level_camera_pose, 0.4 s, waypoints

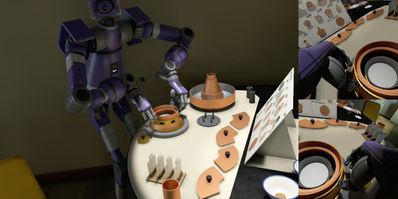R -75 627 1197, 24 96 10, 38 0 -93, 39, tips 19 18 124, 24 73 125, 7 73 125, -10 40 66. L 66 628 1290, -19 96 -18, -71 0 71, 39, tips 20 -18 125, 23 -73 125, 7 -73 125, -10 -40 66. Base. Camera 712, -5 40 91, 99 14 0
R481657549524596510538500407039t500500500i500500500m500500500r500500500 L516657573481596482429500571039t500500500i500500500m500500500r500500500 B500500500

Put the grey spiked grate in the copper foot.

R482650545518598512555500416038t496502500 L527652570484598488438500578038t496498499i501501500
